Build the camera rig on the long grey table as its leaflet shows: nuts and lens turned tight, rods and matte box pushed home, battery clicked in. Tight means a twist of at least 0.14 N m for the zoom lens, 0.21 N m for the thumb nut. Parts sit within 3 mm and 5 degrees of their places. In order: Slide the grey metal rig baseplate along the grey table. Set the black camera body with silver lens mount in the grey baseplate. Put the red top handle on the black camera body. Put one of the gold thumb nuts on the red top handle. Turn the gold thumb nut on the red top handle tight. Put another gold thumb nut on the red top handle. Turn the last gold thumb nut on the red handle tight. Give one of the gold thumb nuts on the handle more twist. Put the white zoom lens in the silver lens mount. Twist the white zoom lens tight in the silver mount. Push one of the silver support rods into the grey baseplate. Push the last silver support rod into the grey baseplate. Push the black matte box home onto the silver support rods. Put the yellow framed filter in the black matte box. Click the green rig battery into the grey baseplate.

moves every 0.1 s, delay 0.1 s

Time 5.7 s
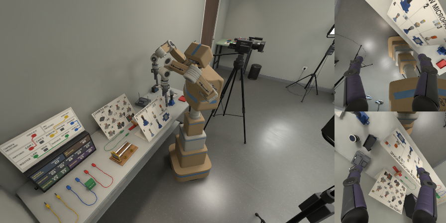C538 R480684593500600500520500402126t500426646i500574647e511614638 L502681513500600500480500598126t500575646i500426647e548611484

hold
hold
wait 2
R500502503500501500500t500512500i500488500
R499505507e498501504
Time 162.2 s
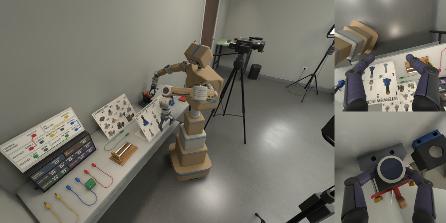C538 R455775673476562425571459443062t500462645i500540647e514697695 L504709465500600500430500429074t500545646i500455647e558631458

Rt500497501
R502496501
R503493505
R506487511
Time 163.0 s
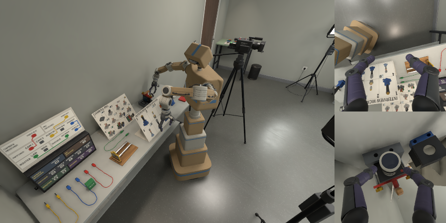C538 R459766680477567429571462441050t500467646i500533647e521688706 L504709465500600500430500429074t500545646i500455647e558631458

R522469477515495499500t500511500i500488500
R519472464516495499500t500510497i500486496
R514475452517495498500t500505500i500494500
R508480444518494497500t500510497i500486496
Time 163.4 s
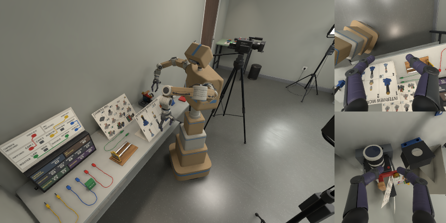C538 R467756668482582445574475438024t500479645i500520645e531679714 L505709465500600500430500429074t500545646i500455647e558631459

R502483440519494497500t500498501i500503502
R496488441519493497500t500498501i500503501
R491495443519493496500e439502448
R486504445520493496500e436493435
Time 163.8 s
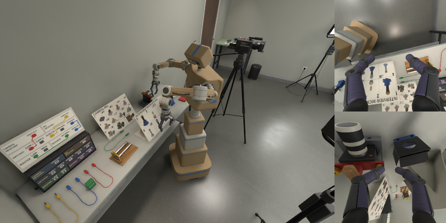C538 R465752645490594467579487440026t500478646i500521646e513682701 L504709465500600500430500429074t500545646i500455647e557631459

R480516453520495496500e443487427
R478527462518497495500e455487423
R476534471515499496500e466493421
R478535479512500497500e478499425
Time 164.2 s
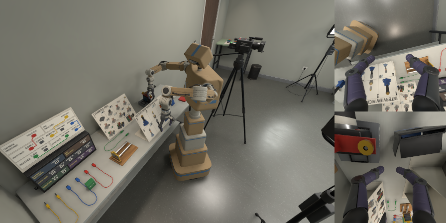C538 R456762629498600491581496442027t500478646i500521646e494677671 L504710464500600500430500429074t500545646i500455647e558631458

R483529487509500499500
R489518493505500500500
R496509498502500500500
R500502500
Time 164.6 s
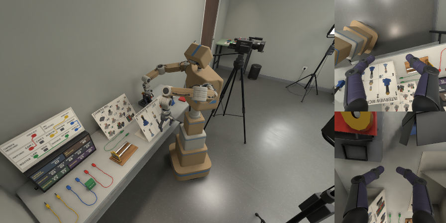C538 R450771625500600500581500442027t500478646i500521646e491679654 L504710464500600500430500429074t500545646i500455647e558631458

hold
hold
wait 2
R502500502
R502500503
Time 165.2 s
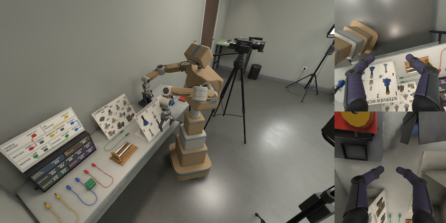C538 R450771625500600500581500442027t500478646i500521646e491680654 L504710464500600500430500429074t500545646i500455647e558631458

hold
hold
hold
B501501500
B505505503
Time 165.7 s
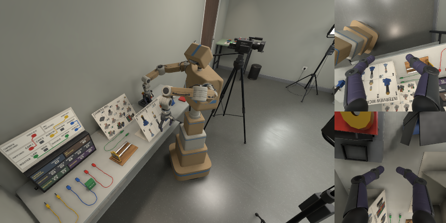C538 R450771626500600500581500442027t500478646i500521646e491680654 L504710464500600500430500429074t500545646i500455647e558631458

B512511508
B521519513
B527525516
B533531520
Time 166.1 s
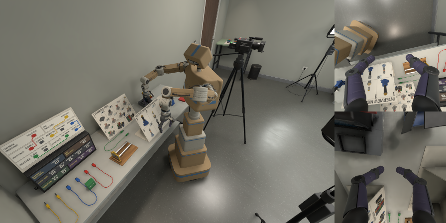C538 R444771617500600500583500444027t500478646i500521646e482680642 L503709457500600499432500427074t500545646i500455647e555631449

B536534522
B537535523
B537535523
B536533521
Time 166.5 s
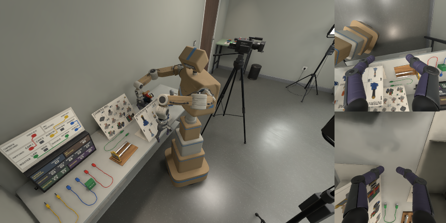C538 R431771590500600500586500449027t500478646i500521646e467680619 L499710435500600500436500423074t500545646i500455647e553631431

B531529518
B524523515
B517516511
B509508505
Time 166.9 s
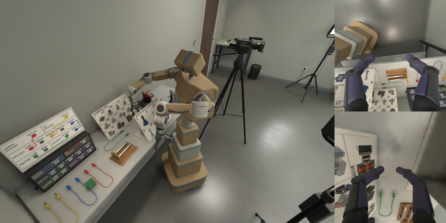C538 R421771569500600500589500454027t500478646i500521646e457680603 L497710417500600500440500420074t500545646i500455647e552631418

B505504503
B508506504
B515510508
B523515512
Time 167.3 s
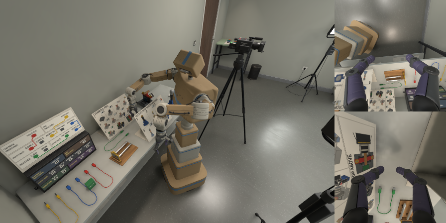C538 R419771565500600499589500455027t500478646i500521646e454680597 L498709414500600499441499419074t500545646i500455647e550631414

B529519515
B534524518
B536525519
B539527520
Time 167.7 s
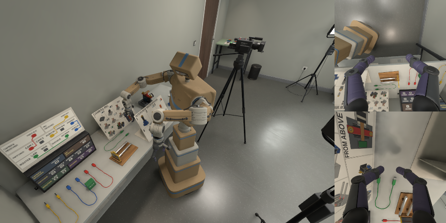C538 R409772546500600500591500459027t500478646i500521646e442680578 L494710398500600500445500416074t500545646i500455647e547631401

B539526520
B536525520
B533523518
B528520515
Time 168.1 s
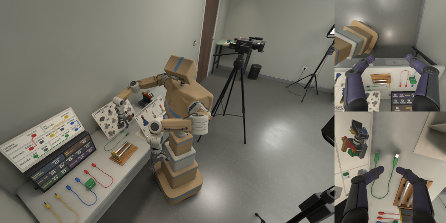C538 R399771522500600500593500464027t500478646i500521646e430680558 L492710379500600500450500414074t500545646i500455647e545631386

B523515512
B515510508
hold
hold
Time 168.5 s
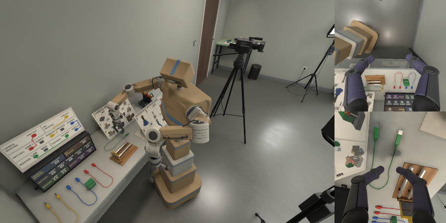C538 R394771509500600500594500467027t500478646i500521646e425680549 L491710369500600500452500412074t500545646i500455647e545631379

hold
hold
hold
hold
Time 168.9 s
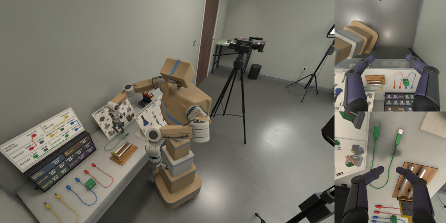C538 R394771510500600500594500467027t500478646i500521646e425680548 L491709370500600500452500412074t500545646i500455647e544631379

hold
hold
hold
R507500497500501500500
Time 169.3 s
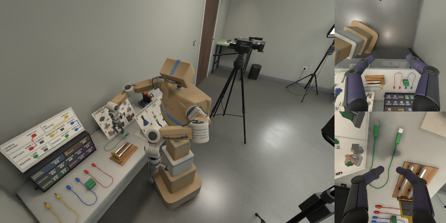C538 R394771510500600500594500467027t500478646i500521646e425680548 L491710370500600500452500412074t500545646i500455647e544631379

R513502490500503500500
R522507480500506500500
R529512474500508500500
R531519472500509500500
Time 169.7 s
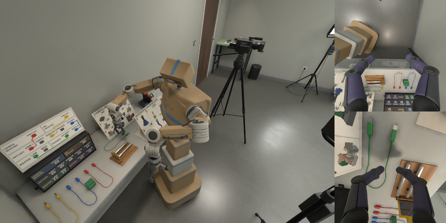C538 R400774503500600500592500462027t500478646i500521646e427683544 L491710370500600500452500412074t500545646i500455647e544631379

R527524476500508500500
R519527484499506500500
R510526493499504500500
R504519499
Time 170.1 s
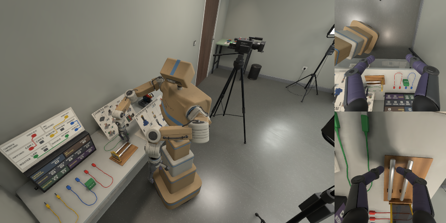C538 R409784494500600500588500452027t500478646i500521646e431690536 L491710370500600500452500412074t500545646i500455647e544631379

R502511501
R501503502500500501500
hold
hold
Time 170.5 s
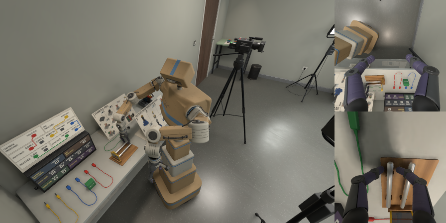C538 R409789494500600500587500451027t500478646i500521646e433692535 L491710370500600500452500412074t500545646i500455647e544631379

Rt500505500i500496500
hold
Rt500505500i500496500
Rt500505500i500496500
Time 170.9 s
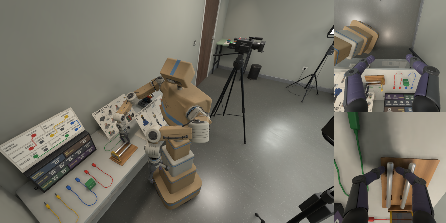C538 R409789494500600500587500451020t500482646i500519646e433692535 L491710370500600500452500412074t500545646i500455647e544631379

Rt500505500i500496500
Rt500505500i500496500
Rt500501500i500496500
Rt500502499i500499499
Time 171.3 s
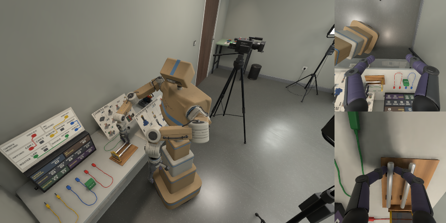C538 R409788494500600500587500451012t500486647i500515647e433692535 L491710370500600500452500412074t500545646i500455647e544631379

Rt500514493i500481491
Rt500526485i500465479
Rt500533479i500456468
R501494502i500457469
R501488502
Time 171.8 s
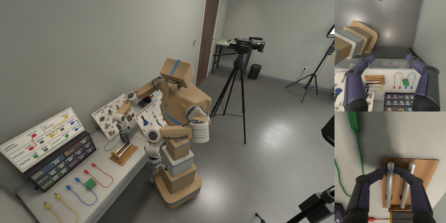C538 R409788494500600500587500451008t500489645i500513645e432692535 L491710370500600500452500412074t500545646i500455647e544631379

R500478503500498500500t500531481
R497471505500495500500
R487466510500488500500
R480468515500481500500
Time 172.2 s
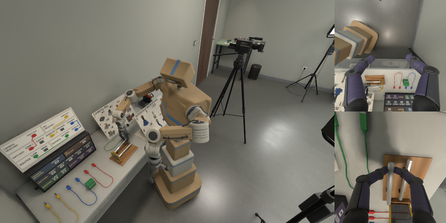C538 R407778495499600500591501459008t500489645i500513645e429686539 L491710370500600500452500412074t500545646i500455647e544631379

R478474516500480500500
R482484514500485499500
R490492509500491499500
hold
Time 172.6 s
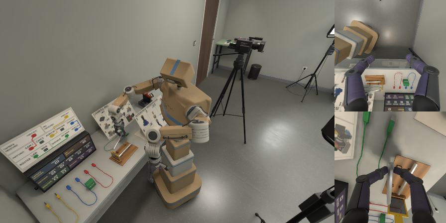C538 R399771500500600500598500480008t500489645i500513645e427680541 L491710370500600500452500412074t500545646i500455647e544631379

R501498502
hold
B499500499
B494495490
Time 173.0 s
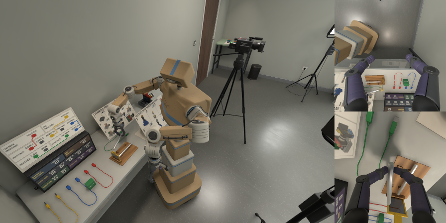C538 R399771500500600500598500480008t500489645i500513645e427680541 L491710370500600500452500412074t500545646i500455647e544631379

B483488473
R502499505499500501500 B472480455
B463475443
B459472437
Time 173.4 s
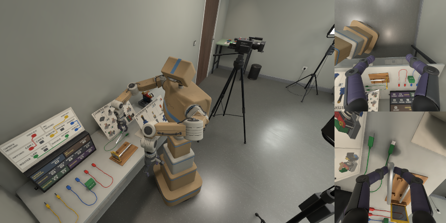C538 R405771527499600500595501469007t500489645i500513645e437680566 L482710386500600500443500418074t500545646i500455647e537631389

B461473440
B467477448
B476483463
B489491482
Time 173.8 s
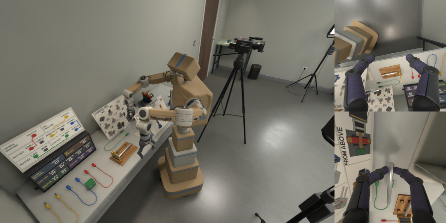C538 R419771560499600499590500456007t500489645i500513645e455680592 L474709411500600499431500427074t500545646i500455647e527631405

B492491485
B487483473
R502498503 B478473457
B471465444
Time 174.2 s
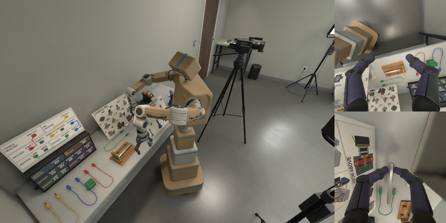C538 R424771575500600501586501449007t500489645i500513645e465680607 L468711421500600501426501433074t500545646i500455647e522631414

B467462438
B469464441
B474469449
B483478465
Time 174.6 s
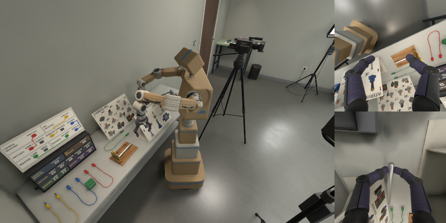C538 R444771614499600499577500436007t500489645i500513645e488680636 L463709456500600499416500446074t500545646i500455647e513631437

hold
hold
hold
hold
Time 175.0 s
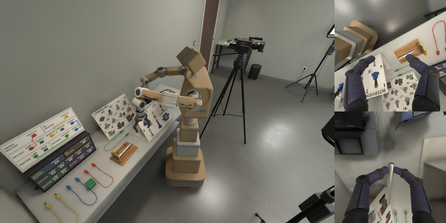C538 R447771618500600500575500434007t500489645i500513645e492680640 L461710459500600500415500448074t500545646i500455647e511631441

hold
hold
hold
hold
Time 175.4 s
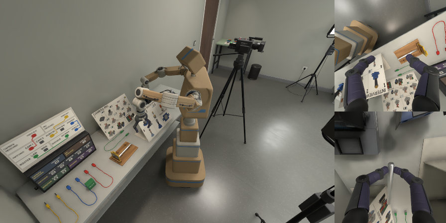C538 R447771619500600500575500434007t500489645i500513645e492680640 L461709460500600500415500448074t500545646i500455647e512631441

R502497501
R508493504
R515486508e505487521
R526476514499499501500e508476536
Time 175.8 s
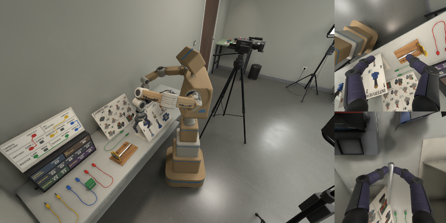C538 R449769620499600500575501434007t500489645i500513645e493678645 L461710459500600500415500448074t500545646i500455647e512631441

R537469521e514467545
R543467527e520466547
R545469530498500500500e527472545
R543475535e531480544
